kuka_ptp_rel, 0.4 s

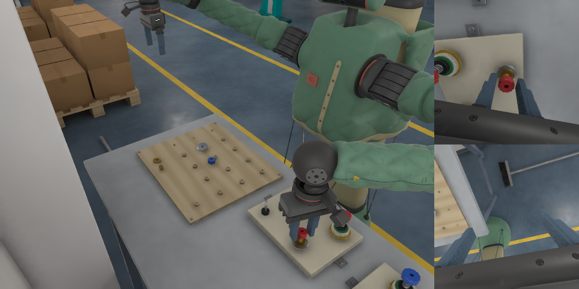R joints 125 64 -100 112 -68 104 -131, 645 -367 1091, 0 0 -100, 0 -100 0, 110. L joints 126 72 -122 117 100 -87 116, 647 441 889, 0 0 -100, 96 -27 0, 32. Torso joints 466. Camera 1048 765 1497, -40 -70 -59, -86 52 -3

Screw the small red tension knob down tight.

L: PTP_REL {A1 0.01, A2 0.01, A3 0.04, A4 -0.02, A5 -0.01, A6 -0.09, A7 0.42}
L: GRIP(13.2)
